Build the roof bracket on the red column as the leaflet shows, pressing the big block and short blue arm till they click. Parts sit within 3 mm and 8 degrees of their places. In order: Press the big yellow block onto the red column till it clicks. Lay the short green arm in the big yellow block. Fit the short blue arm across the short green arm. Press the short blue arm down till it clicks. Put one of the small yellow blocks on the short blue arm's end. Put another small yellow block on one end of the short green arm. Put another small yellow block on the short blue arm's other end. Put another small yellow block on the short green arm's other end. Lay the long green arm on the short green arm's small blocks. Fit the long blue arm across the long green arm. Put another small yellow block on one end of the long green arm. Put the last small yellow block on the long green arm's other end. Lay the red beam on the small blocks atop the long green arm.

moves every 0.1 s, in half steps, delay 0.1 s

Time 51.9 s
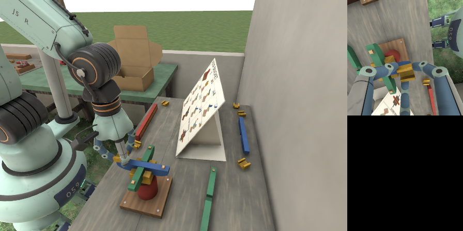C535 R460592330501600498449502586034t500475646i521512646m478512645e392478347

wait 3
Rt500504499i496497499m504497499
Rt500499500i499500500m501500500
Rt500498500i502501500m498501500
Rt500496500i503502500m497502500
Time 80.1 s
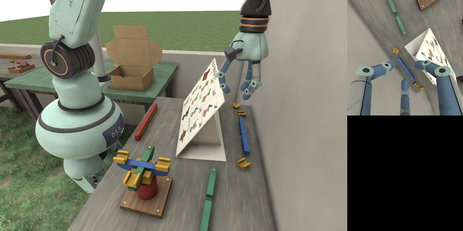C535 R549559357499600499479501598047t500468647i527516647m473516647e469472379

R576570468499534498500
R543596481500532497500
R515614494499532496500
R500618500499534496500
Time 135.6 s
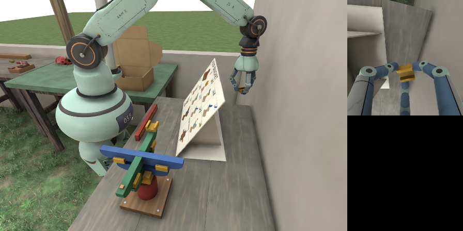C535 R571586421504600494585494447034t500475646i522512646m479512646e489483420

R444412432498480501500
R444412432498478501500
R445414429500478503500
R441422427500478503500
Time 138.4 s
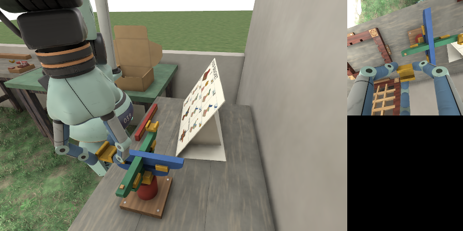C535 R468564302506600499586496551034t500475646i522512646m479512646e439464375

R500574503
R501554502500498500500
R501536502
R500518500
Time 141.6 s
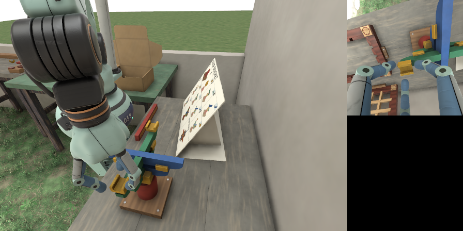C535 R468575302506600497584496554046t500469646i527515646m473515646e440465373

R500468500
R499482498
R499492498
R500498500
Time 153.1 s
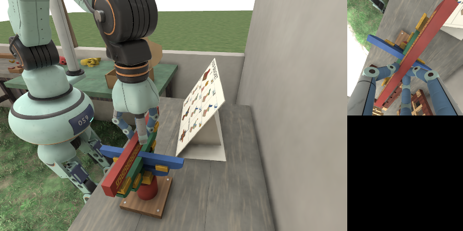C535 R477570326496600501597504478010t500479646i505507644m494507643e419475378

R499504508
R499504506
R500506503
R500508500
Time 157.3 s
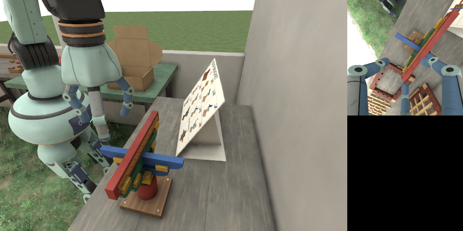C535 R463553320495600501598505478075t500455647i539522647m461523647e408468380

hold
hold
hold
hold
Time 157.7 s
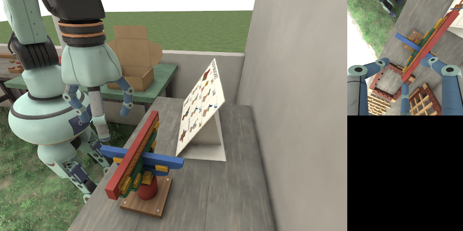C535 R463553320495600501598505478075t500455647i539522647m461523647e408468380

done
